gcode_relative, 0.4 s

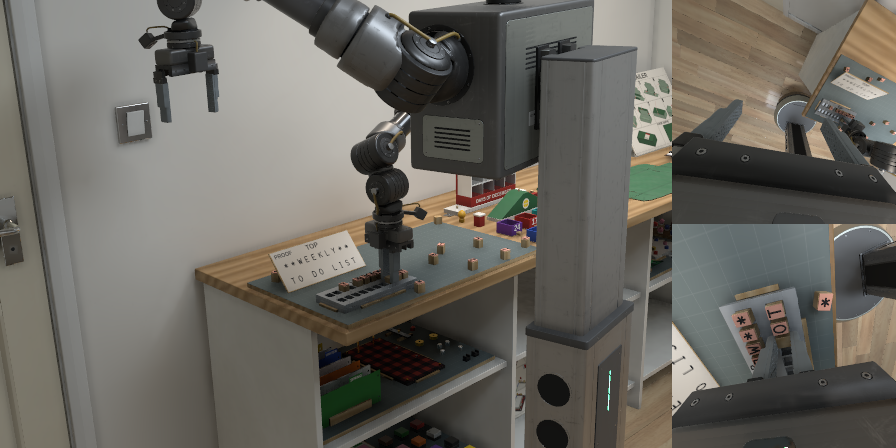R 381 -98 48, 0 0 -100, -98 18 0, 19. L 561 289 473, 0 0 -100, 0 -100 0, 110. Base. Camera -716 1408 750, 61 -74 -30, -78 -63 -4

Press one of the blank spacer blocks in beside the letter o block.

T1 G91 G1 X0.0 Y-0.1 Z4.0 A0.0 B0.0 C0.0 S29.8
